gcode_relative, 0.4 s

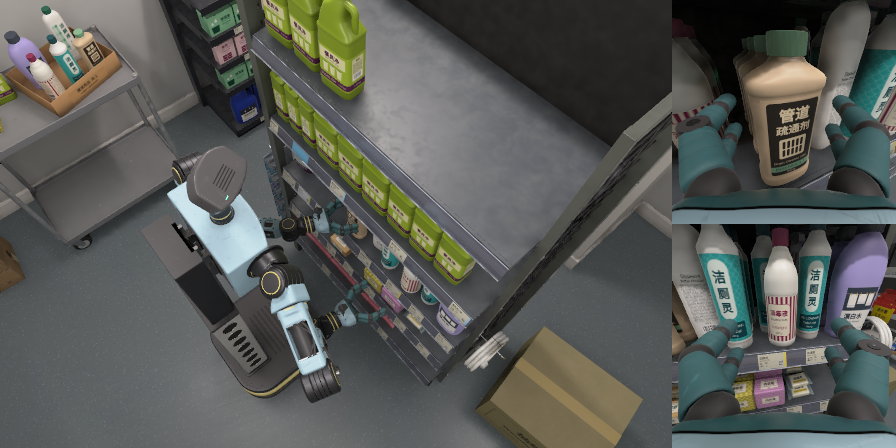R 312 -349 104, 99 -15 1, -15 -99 0, 97, tips 18 -56 131, 19 57 131, -19 57 131, -19 -56 131. L 448 -68 132, 92 -40 -1, -40 -92 0, 100, tips 18 58 131, 19 -58 131, -19 -58 131, -19 58 131. Base. Camera -96 -738 1655, 28 39 -88, 78 -63 -3

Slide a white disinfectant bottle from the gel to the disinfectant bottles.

T1 G91 G1 X42.2 Y16.2 Z-5.7 A0.0 B-0.1 C-10.1 S82.4
T1 M100 (thumb) 0.0 0.0 0.5
T1 M100 (index) 0.0 -0.6 -0.5
T1 M100 (middle) 0.0 -0.6 -0.5
T1 M100 (ring) 0.0 -0.1 -0.5
T2 G91 G1 X-56.5 Y22.8 Z-22.0 A0.2 B0.3 C2.6 S100.1
